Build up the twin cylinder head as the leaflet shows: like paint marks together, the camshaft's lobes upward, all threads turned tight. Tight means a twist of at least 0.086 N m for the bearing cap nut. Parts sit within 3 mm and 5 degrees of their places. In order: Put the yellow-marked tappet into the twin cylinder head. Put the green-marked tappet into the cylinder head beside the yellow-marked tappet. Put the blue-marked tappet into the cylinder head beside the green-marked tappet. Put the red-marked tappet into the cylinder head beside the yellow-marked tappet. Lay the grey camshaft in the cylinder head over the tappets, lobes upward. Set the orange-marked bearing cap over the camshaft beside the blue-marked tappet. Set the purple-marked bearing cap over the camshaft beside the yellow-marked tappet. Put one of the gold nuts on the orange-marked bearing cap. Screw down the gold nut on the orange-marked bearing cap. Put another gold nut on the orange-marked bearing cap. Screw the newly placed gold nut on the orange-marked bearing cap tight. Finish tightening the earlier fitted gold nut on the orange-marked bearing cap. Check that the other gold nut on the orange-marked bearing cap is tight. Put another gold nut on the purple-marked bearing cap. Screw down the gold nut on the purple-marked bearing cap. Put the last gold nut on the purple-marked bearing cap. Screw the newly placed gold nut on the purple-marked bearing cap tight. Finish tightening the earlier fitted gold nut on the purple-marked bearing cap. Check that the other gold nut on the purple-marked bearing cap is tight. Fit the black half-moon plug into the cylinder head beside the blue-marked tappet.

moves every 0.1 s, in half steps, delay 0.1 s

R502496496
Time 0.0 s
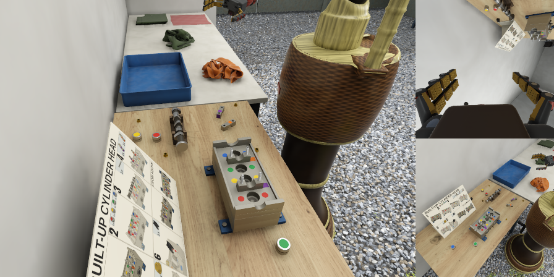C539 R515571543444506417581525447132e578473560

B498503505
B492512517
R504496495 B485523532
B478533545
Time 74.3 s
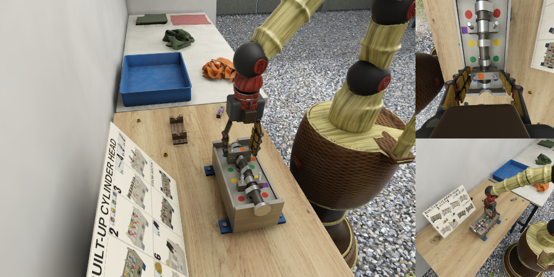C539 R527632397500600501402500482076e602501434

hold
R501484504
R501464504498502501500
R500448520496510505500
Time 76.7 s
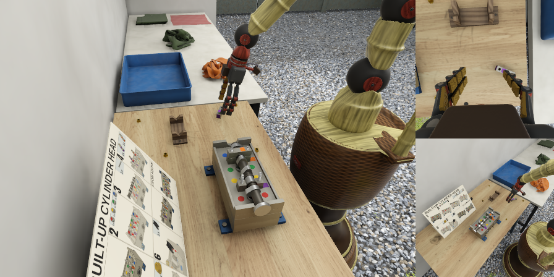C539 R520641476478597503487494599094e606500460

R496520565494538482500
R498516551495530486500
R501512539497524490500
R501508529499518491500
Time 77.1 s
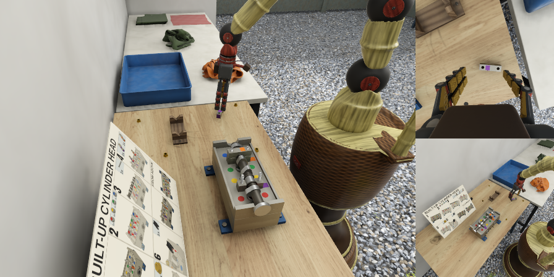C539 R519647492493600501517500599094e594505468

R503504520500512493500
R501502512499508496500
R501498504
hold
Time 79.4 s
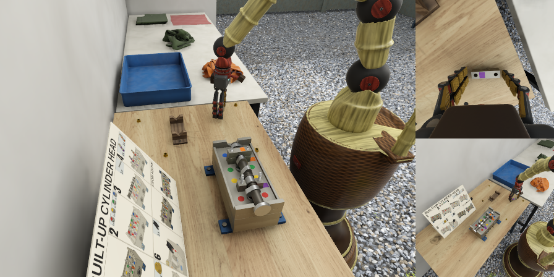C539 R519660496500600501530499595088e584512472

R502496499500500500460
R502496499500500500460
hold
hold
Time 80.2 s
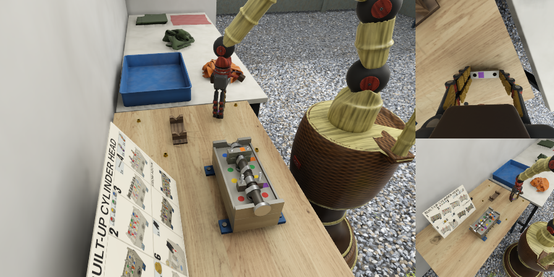C539 R519660496500600500530500595072e584512472

R502498499500498500490
R502498499500500500490
hold
hold
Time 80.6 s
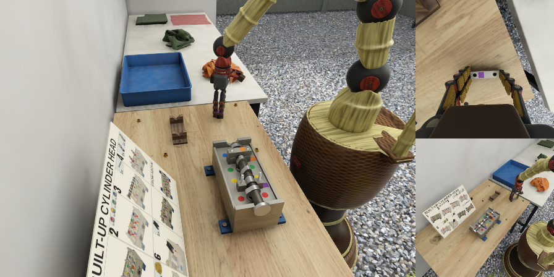C539 R519660496500600500530500596071e584513472

hold
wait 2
R504474495501498502500
R503452488501494504500
R504438462504482512500
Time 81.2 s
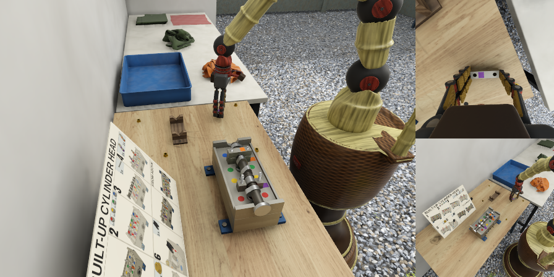C539 R519657495499600501529499596071e585512472

R509444434506470518500
R510450419508464521500
R509456414507462522500
R509460417507460522500
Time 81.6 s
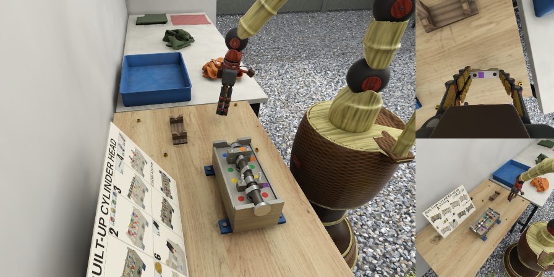C539 R520646482485599504508497600071e599503463

R509460417508460524500
R509458414508460524500
R511458413507460522500
R511456410507458520500
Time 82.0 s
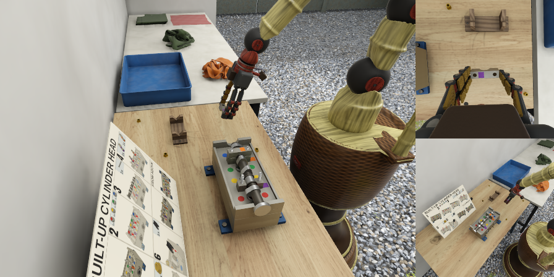C539 R522638463467594504480489597071e615498455

R510456406506458515500
R510454401505456511500
R508454400506454505500
R510454399507454502500
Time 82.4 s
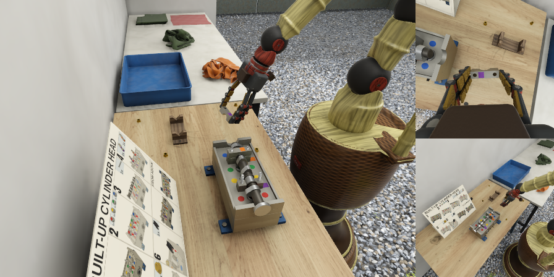C539 R523631446458591499456481588071e628496451

R512454397507454502500
R513456399507454502500
R513458399507454500500
R511468400509456496500
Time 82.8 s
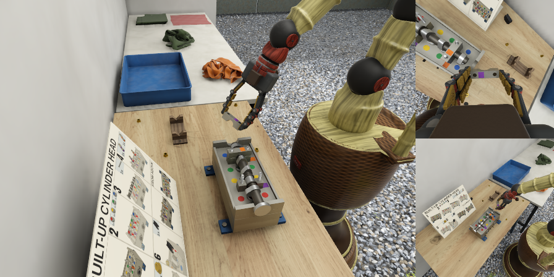C539 R526621422458590490428473564071e634494451

R511478403510456490500
R512486407514458485500
R512494412513460481500
R512500415515460479500
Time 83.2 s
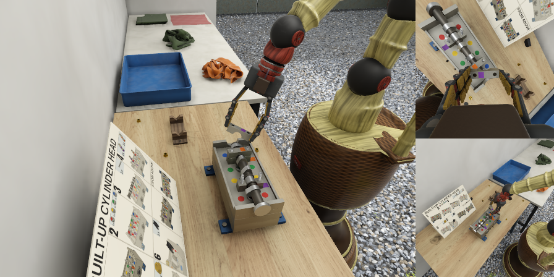C539 R528617401469594488410475536071e630494448

R511502417515460479500
R513504419515460479500
R511504420515462479500
R510504429514466482500
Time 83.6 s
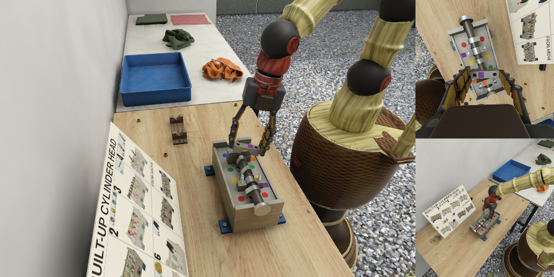C539 R530618384487599493401487506071e617495438

R510502439511470485500
R510504456506476488500
R506506468504484492500
R505508484502492496500
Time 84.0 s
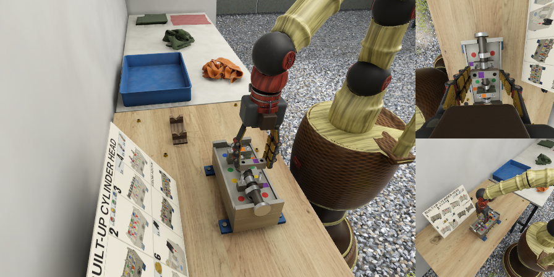C539 R532619371498600499401498485071e607499428

R504510495500496497500
R501508502
hold
hold
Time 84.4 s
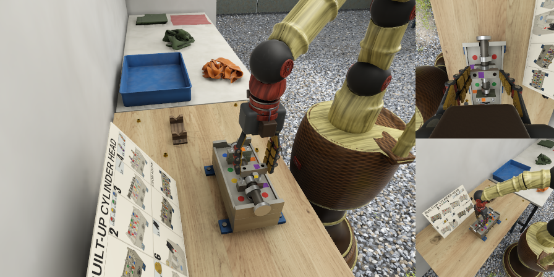C539 R532622369500600500402500482071e604501425

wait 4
R501496504
R502496506
hold
hold
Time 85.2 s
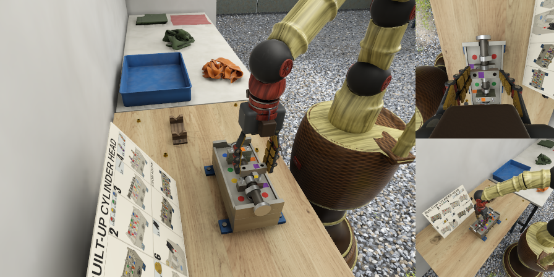C539 R532622370500600500402500482071e604501426

hold
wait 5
R501502504
R501508504501500502500
R501512504
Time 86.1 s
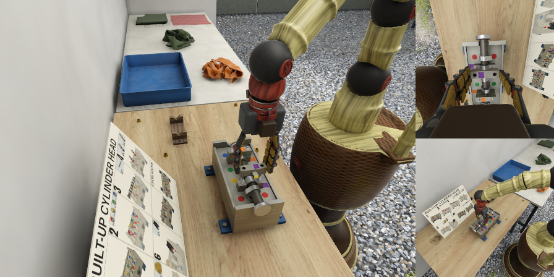C539 R532622370500600500402500482071e604501425

R502514503
R502518503
R502522503
R502524503
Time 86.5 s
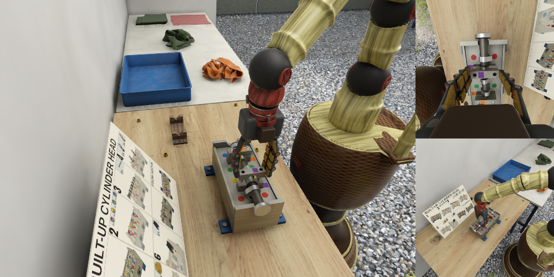C539 R532627370500600501402500482071e603502424

R502524503
R501514502
hold
hold
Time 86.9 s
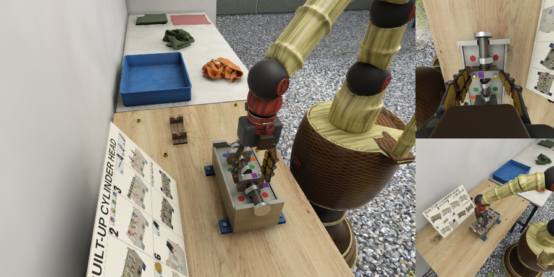C539 R532631370500600501402500482071e601504423

hold
R502496503500500500515
hold
hold
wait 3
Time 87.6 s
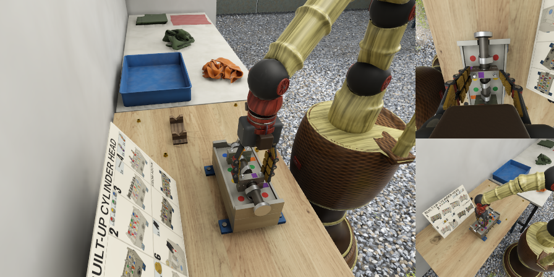C539 R532631370500600501402500482074e601504423

hold
hold
R501484502
R502462503
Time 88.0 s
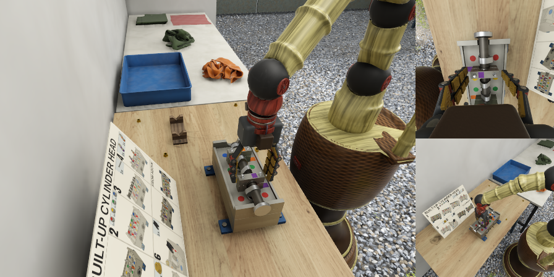C539 R532631370500600501402500482086e601504423

R507444520496498505489
R513438548492494513500
R521450576487488519475
R527472594486484525500
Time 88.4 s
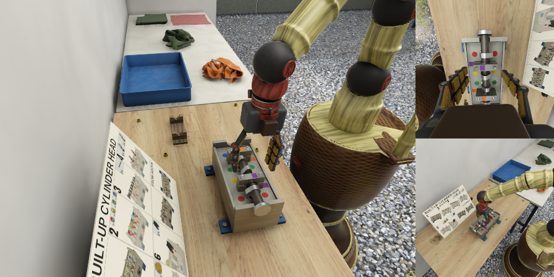C539 R533622374495600498402495480086e609499430

R528494603487484527460
R528502606493486525500
R527506604500486517460
R530510605508484504467
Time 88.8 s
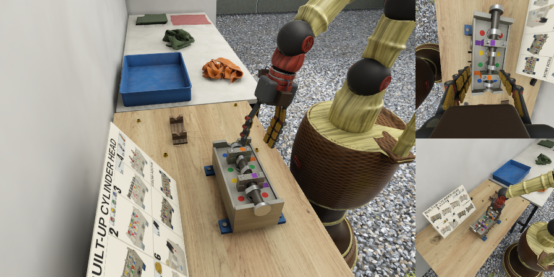C539 R539619395478597487408475471070e629494446

R530518605514484492473
R530524605519486481500
R530534602518486474500
R528544596517486473500
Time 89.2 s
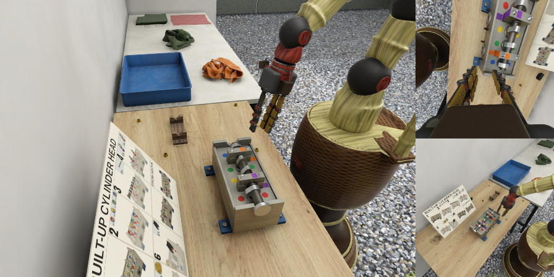C539 R545623417482598491411480458035e636493451

R523560579512488476500
R516576553508492484500
R511580529506498491500
R507568512
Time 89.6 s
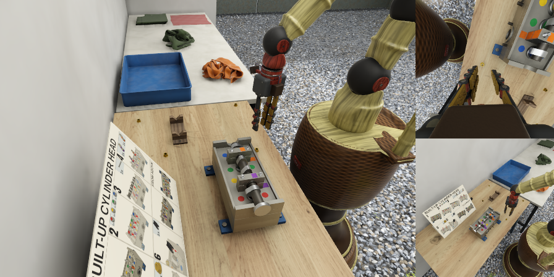C539 R550636433498600498414497450034e625495449

R502552503
R503540500
R503530500
R501522502
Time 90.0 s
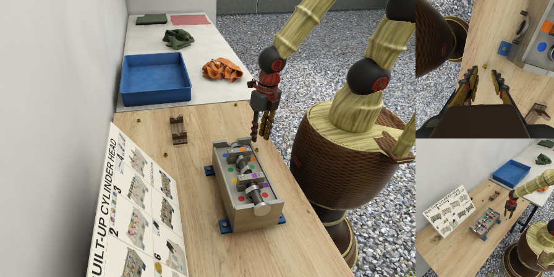C539 R550649434500600500413500450034e615499447

R500512503
hold
hold
R504498502
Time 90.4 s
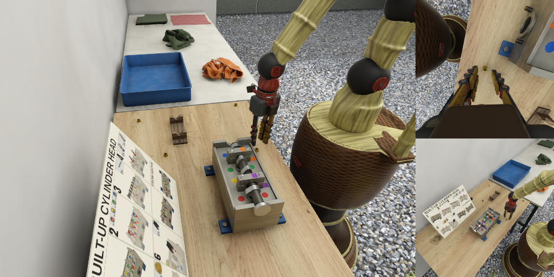C539 R550652434500600500413500450034e612500447

hold
hold
hold
R500516500500498500492
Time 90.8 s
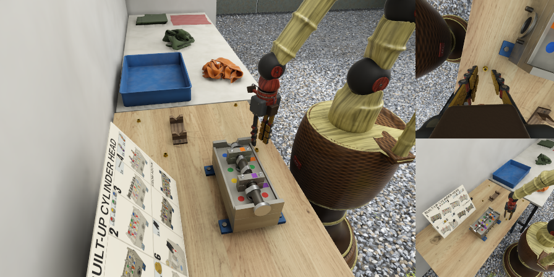C539 R550653434500600500413500450034e612500447

R500536500500498500491
R500542500
R500532500
R501518502
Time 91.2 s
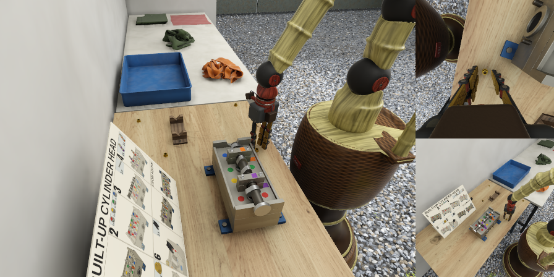C539 R550660434500600500414500449033e606503446

hold
hold
R502496503500500500475
hold
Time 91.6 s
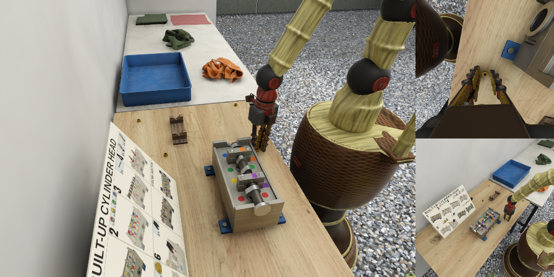C539 R550661434500600500414500449024e604504445

R501498502
hold
hold
hold
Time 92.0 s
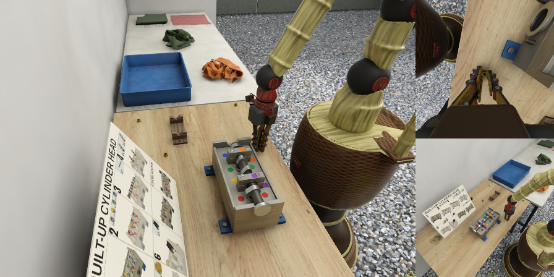C539 R550661434500600500414500449012e604504445

hold
hold
R503474500
R500450497498498501500
R493422488499490506500
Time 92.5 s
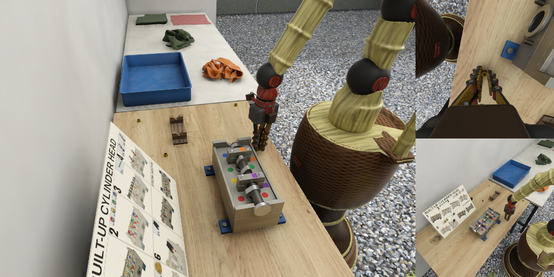C539 R550658434500600500414500449011e606503445

R489410478499484508500
R485400469497478510500
R482402461497474510500
R476410453497470512500
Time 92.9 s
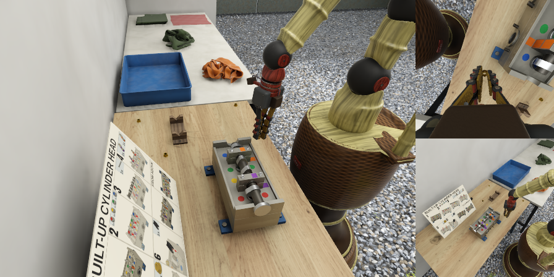C539 R548640428493600498421494438011e621497448

R474422447497466512500
R472442441499460508500
R470460435502456506500
R469474434506456498500
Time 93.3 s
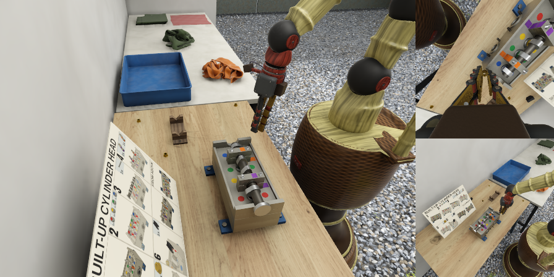C539 R542625416487599495441489420011e629494449

R471480437506458491500
R474482444506462488500
R481486454505468486500
R486492463505474489500
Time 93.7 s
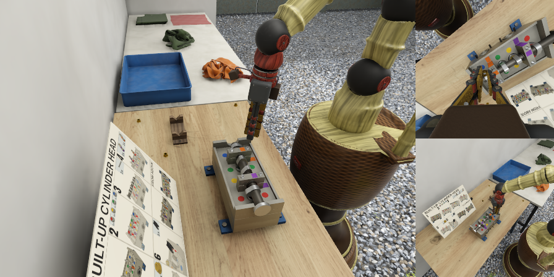C539 R535622403495600498467496406011e620495443

R491502474504480492500
R496510488502490496500
R498510497
R501506502
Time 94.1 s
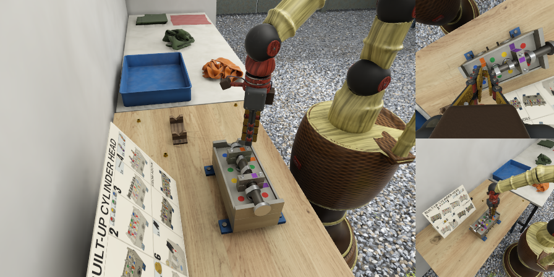C539 R533623398500600500478500402011e612497438

hold
hold
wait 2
R502500503
R502504503
